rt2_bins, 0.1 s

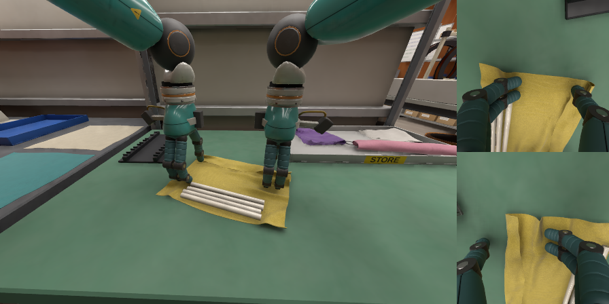R 492 -96 17, 1 0 -100, -97 24 -1, 81, tips 0 -73 146, 12 25 146, -12 25 146. L 513 88 17, 1 -1 -100, 97 -24 1, 74, tips 0 67 147, 12 -24 146, -12 -26 146. Base. Head 0 26. Camera 199 0 212, 90 0 -43, 0 -100 0

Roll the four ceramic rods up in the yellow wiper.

0 128 128 128 128 128 128 90 128 128 128 128 128 128 128 128 128 128 128 128 128 128 128 92 128 129 128 128 128 128 128 128 128 128 128 128 128 128
